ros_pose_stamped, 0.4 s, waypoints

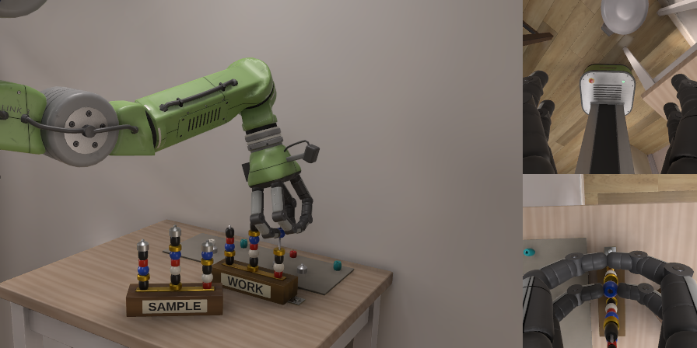R 227 -597 934, -23 -26 -94, -75 66 0, 0, tips 18 -9 130, 18 4 131, -18 14 130, -18 -14 131. L 459 -10 987, 0 0 -100, 0 -100 0, 126, tips 18 74 147, 18 -74 147, -18 -74 147, -18 74 147. Base. Camera -658 -377 1253, 96 -18 -23, -18 -98 3
right_pose: {position: {x: 0.2272, y: -0.5968, z: 0.9341}, orientation: {x: 0.404, y: -0.898, z: 0.071, w: 0.160}}
right_gripper: {position: 0.0000}
right_thumb: {thumb_x: 0.0184, thumb_y: -0.0089, thumb_z: 0.1304}
right_index: {index_x: 0.0184, index_y: 0.0040, index_z: 0.1306}
right_middle: {middle_x: -0.0184, middle_y: 0.0145, middle_z: 0.1302}
right_ring: {ring_x: -0.0184, ring_y: -0.0145, ring_z: 0.1305}
left_pose: {position: {x: 0.4591, y: -0.0101, z: 0.9870}, orientation: {x: -1.000, y: 0.000, z: 0.001, w: 0.000}}
left_gripper: {position: 0.1261}
left_thumb: {thumb_x: 0.0184, thumb_y: 0.0740, thumb_z: 0.1466}
left_index: {index_x: 0.0184, index_y: -0.0741, index_z: 0.1465}
left_middle: {middle_x: -0.0184, middle_y: -0.0741, middle_z: 0.1465}
left_ring: {ring_x: -0.0184, ring_y: 0.0741, ring_z: 0.1465}
base: {forward: 0.0000, left: 0.0000, turn_left: 0.000}

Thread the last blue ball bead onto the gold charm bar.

right_pose: {position: {x: 0.2266, y: -0.5967, z: 0.9212}, orientation: {x: 0.404, y: -0.898, z: 0.071, w: 0.160}}
right_thumb: {thumb_x: 0.0184, thumb_y: -0.0073, thumb_z: 0.1296}
right_index: {index_x: 0.0184, index_y: 0.0016, index_z: 0.1287}
right_middle: {middle_x: -0.0184, middle_y: 0.0115, middle_z: 0.1290}
right_ring: {ring_x: -0.0184, ring_y: -0.0119, ring_z: 0.1289}
left_pose: {position: {x: 0.4593, y: -0.0099, z: 0.9870}, orientation: {x: -1.000, y: 0.000, z: 0.001, w: 0.001}}
base: {forward: 0.0001, left: -0.0001, turn_left: 0.000}
